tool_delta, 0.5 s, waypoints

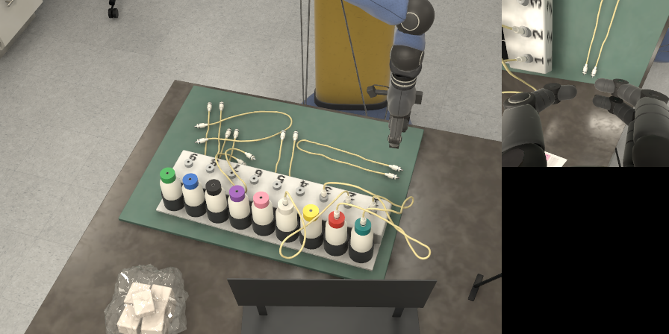R 270 1372 1227, -2 100 -6, 26 6 96, 26, tips 0 -25 159, 15 24 160, -15 23 160. Base. Camera 1548, -6 77 64, 100 8 0

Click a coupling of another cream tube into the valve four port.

R482531587500500563501t500500500i500500500m500500500 B500500500
